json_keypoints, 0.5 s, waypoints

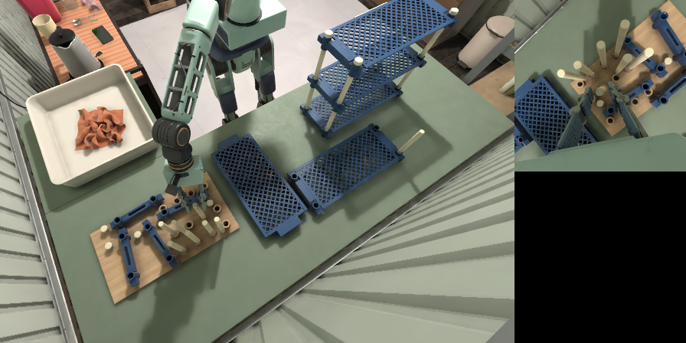R 586 -515 954, 31 -15 -94, -42 -91 0, 35. Base. Camera 885 -485 1738, -34 23 -91, 53 85 1
{"arm": {"points": [548.5, -497.7, 1067.2, 597.4, -490.0, 954.4, 573.8, -540.2, 954.4]}, "base": [0.0, 0.0, 0.000]}

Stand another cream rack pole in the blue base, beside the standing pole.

{"arm": {"points": [548.5, -497.6, 1068.2, 589.9, -505.8, 955.4, 581.3, -524.3, 955.4]}, "base": [-0.2, 0.0, 0.000]}
